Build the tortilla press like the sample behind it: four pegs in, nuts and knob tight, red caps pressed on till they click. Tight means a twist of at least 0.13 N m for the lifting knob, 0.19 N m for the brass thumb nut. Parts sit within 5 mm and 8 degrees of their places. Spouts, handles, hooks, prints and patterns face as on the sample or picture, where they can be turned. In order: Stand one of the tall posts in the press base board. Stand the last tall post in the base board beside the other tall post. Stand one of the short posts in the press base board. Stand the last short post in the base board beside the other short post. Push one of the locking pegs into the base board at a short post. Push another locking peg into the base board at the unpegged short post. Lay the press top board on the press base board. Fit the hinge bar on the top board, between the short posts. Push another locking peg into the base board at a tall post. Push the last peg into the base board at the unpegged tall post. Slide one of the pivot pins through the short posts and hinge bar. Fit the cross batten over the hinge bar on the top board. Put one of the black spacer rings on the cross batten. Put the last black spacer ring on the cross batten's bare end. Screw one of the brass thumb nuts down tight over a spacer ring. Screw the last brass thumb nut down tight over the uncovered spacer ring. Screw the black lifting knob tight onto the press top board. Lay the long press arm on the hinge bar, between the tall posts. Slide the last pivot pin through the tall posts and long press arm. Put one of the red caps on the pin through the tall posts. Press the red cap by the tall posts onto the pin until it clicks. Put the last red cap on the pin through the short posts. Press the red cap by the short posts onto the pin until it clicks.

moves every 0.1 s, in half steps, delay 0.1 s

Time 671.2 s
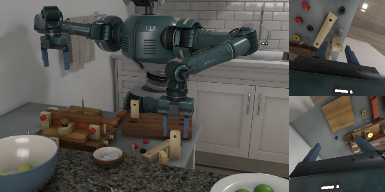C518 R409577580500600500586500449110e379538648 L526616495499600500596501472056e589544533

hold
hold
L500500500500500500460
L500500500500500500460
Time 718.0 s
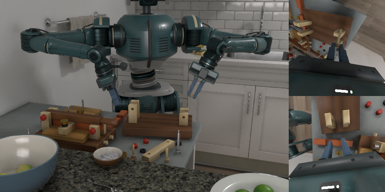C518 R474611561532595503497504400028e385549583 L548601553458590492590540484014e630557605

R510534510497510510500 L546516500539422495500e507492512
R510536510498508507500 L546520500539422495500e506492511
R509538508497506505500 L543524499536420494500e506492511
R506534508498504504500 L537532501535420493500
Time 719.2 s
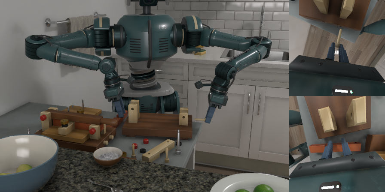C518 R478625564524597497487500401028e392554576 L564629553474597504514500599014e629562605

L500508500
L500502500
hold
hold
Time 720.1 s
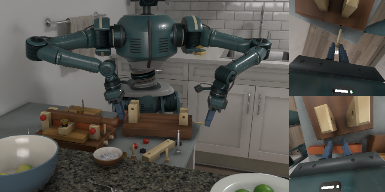C518 R478628564524597497487500401028e392556575 L564631553474596504514500599014e629563605

R510518500e516506488 L493500501
R509512498e514502489 L491500502
R508504497e511498491 L491500502
L490500500
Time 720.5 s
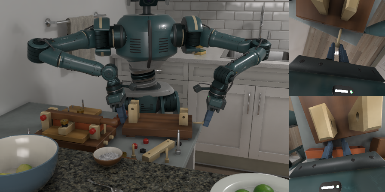C518 R480632564524597497487500401028e395558573 L563631553473596504514500599014e628564604

L488500501
R503498500 L488500501
L488498501
hold
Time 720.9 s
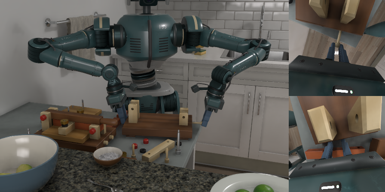C518 R480632564524597497487500401028e395557573 L561631553474596504514500599014e628564603

hold
hold
R506500501 L490498500
R510498500499500496500 L486498501501500504500
L482498504
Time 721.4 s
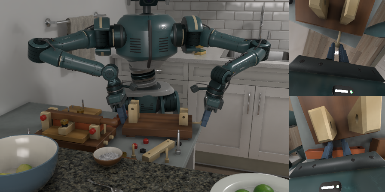C518 R480632564524597497487500401028e395557573 L560631553474597504514500599014e628564602

R512496499 L481498502499500506500
R512498499499500496500 L484498502
L488498501
hold
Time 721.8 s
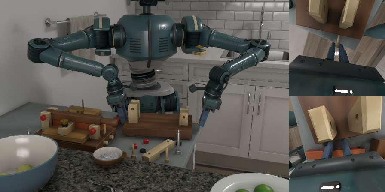C518 R480632564524597497486500401028e395557573 L558631554473596503513500599014e627564602

hold
hold
L487498503
R507498499499500498500 L480498503
R506498501 L477498503501502502500e490498485
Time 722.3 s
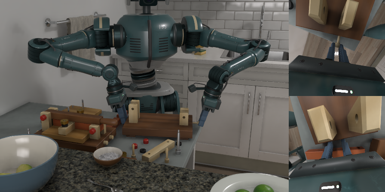C518 R480632564524597497486500401028e395557573 L557631554473596503513500599014e627565601

L480498503e492498486
L481498502e495498491
L482498504
L482498504
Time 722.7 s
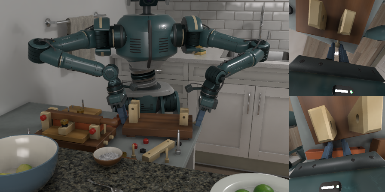C518 R480632564524597496486500401028e395558573 L555631554473596504514500599014e626564599

L480498503
R507498499 L482500504
R509498498499500496500 L485500504
L482500504
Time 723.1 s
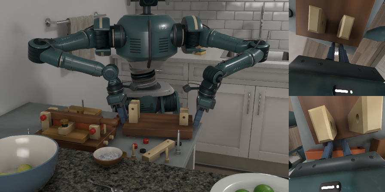C518 R480632564524597496486500401028e395558573 L553631554474596504514500599014e625564598

R512496499 L482500504501500504500
hold
hold
hold
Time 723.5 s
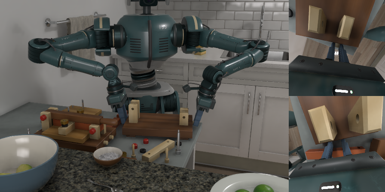C518 R480632564524597496486500401028e395558573 L553631554474596504514500599014e625564598

R509498498 L487498503
R506498498500500497500 L491498502500500503500
R503500500499500498500 L496498501
R501500502500500500500 L498498501500500500500
L500498500
R500500500
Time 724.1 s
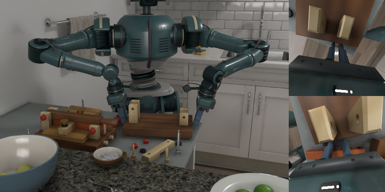C518 R480632564523597496486500401028e395558572 L553631554474597504514500599014e625564598

hold
R500500500
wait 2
L500500500498500501516
hold
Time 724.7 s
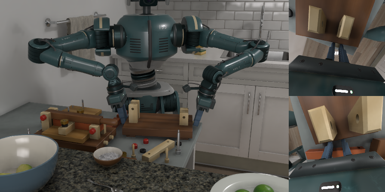C518 R480632564524597497486500401028e395558573 L553631554474597504514500599014e625564598

hold
L500500500
hold
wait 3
R493476501 L503494500
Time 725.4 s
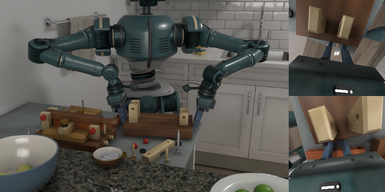C518 R480632564524597497486500401028e395558573 L553631554474596503514500599030e625564598

R487448503500502500500 L504486499
R483418501500508500500 L507478499
R479402499504514502500 L507476499
R469402484507526505500e477448526 L509472498
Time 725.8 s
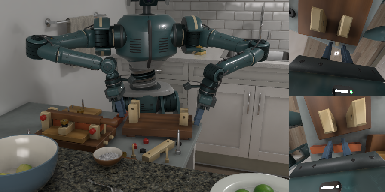C518 R478622564524597496484500401028e392553576 L554629554474596503514500599030e626563599

R457414465509538505500 L508470497
R440442443512548506500 L506470498
R423472428512552506500 L504470499
R414492420511556507500 L502468499
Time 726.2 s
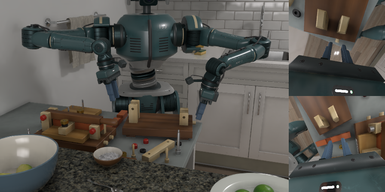C518 R469604558520598497460505409028e386545582 L555623554474596503514500599030e627561600

R413498419511556507500 L500468500
R414500420509556508500 L502468499
R414500417509556508500 L502470499
R414500417507556509500 L500470500
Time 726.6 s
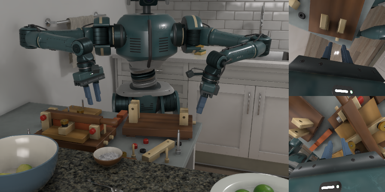C518 R449603539514599498423509437028e383546588 L556615554474596503514500599030e627558600

R413502419506556508500e507490492 L500468500
R414502420505556509500e510490487 L498468501
R414500420505556509500 L498468501
R414502420505556509500 L497468500
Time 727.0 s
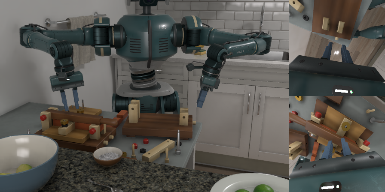C518 R432603524509600499405508469028e384545586 L555609554474596503514500599030e627556600

R414502417503556510500 L497470500
R413504416502550509500 L497470500e499480496
R418512422501540507500 L497470500
R446538448499526506500 L496474501
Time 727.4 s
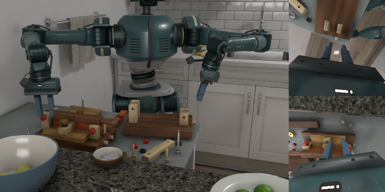C518 R414603507503600500400503508028e389545579 L555602554474596503514500599030e627553600

R480560478498512504500 L496478501
R496558495 L498486501
R500538500 L500490500
R503520500
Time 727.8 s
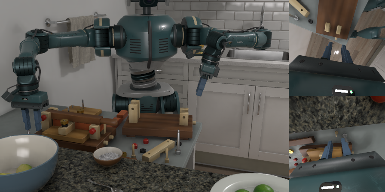C518 R407613501501600500402501521028e393549574 L554598554474596503514500599030e627551599

R503508500
hold
hold
R502514499
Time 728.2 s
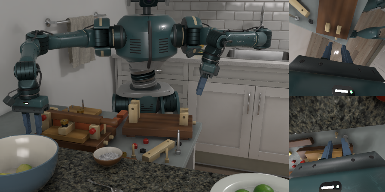C518 R407615501500600500402500520028e393550574 L554597554474596503514500599030e627551599

R503528498
R503538498
R502538496e508508491
R500532500
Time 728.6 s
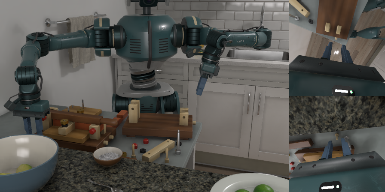C518 R408620500500600500402500520028e394552573 L554597554474596503514500599030e627551599

R500524500
R500516500
R500512500
R500506500
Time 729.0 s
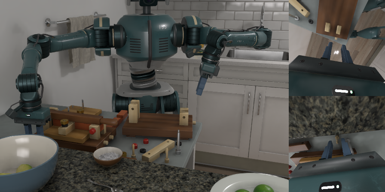C518 R408626500500600500402500520028e395553573 L554597554474596503514500599030e627551599

R500504500
hold
R500500500501500502472
hold
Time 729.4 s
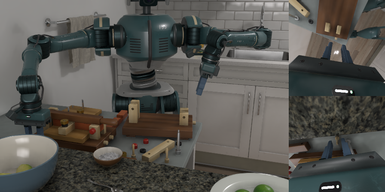C518 R408627500500600500402500520028e395554572 L554597554474596503514500599030e627551599

hold
hold
hold
hold
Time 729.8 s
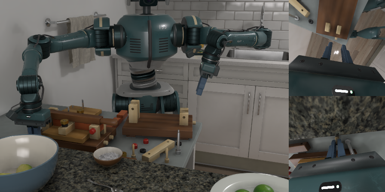C518 R408627500500600500402500520006e395554572 L554597554474596503514500599030e627550599

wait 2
R500478500
R500452500
R499424498
R500408500
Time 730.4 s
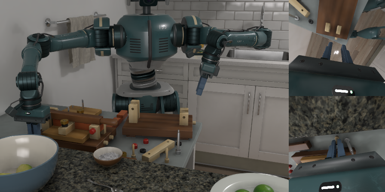C518 R408622500500600500402500520006e395552573 L554597554474596503514500599030e627550599

R500396500
R500390500
R500388500
R500396500
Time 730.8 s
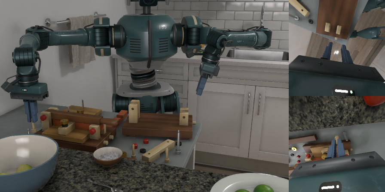C518 R407601500500600500402500520006e394544574 L554597554474596503514500599030e627551599

R500430500
R500468500
R500500500
R500516500
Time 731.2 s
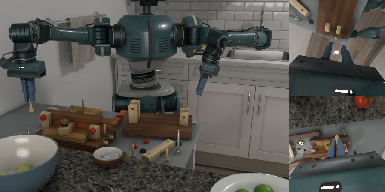C518 R407585500500600500402500520006e395539574 L554597554474596503514500599030e627551599

R500516500
R500510500
hold
hold
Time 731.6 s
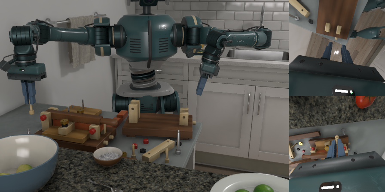C518 R408588500500600500402500520006e395540574 L554597554474596503514500599030e627550599

hold
B500501496
B500502485
B500504469
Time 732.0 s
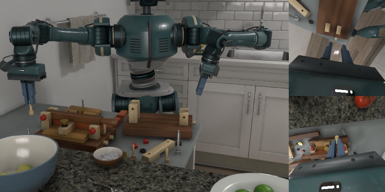C518 R407588501500600500402500521006e395540574 L554597554474596504515500599030e627550599

R497500500 B501506453
B501508441
B501509433
B501509428
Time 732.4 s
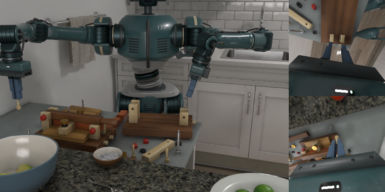C518 R389588516500600500406500535006e389540588 L542597547475596507529500596030e622551584

B501509428
B501509433
B500508442
L500500500 B500506454
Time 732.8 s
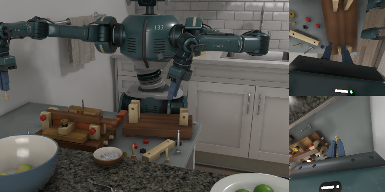C518 R368588542500600500415500553006e383540613 L525597541477596512548500588030e610551561

B500504468
B500502485
hold
hold
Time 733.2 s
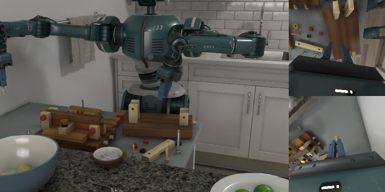C518 R362588553500600500420500560006e382540626 L518597540478596514554500584030e603550551

R514498499498498494500 L480494500502498506500 B500500499
R528496496496496488500 L459490499503496510500
R542494495492492481500 L436484500507494515500
R553492493491490476500 L422480498508492519500
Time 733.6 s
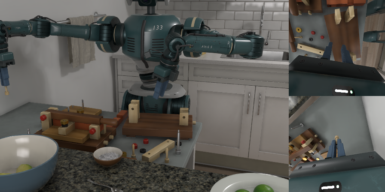C518 R366587553505600498419505558006e382540627 L512596540473595515553501585030e601551549

R561490493489490473500 L412476498509490524500
R564490490488490471500 L408474499509490524500
R564490490488490471500 L405474499510492525500
R564490490488490471500 L405474499510492525500e450504481
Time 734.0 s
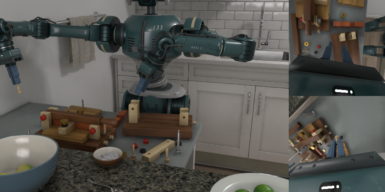C518 R379585551525596491418526550006e380542629 L494591540457588519547504588030e592552545

R565488492488490471500 L406474498511490524500
R565488492486490473500 L408472499511490524500
R565488492485490471500 L408474499511492524500
R565488492485490471500 L406472498511492524500
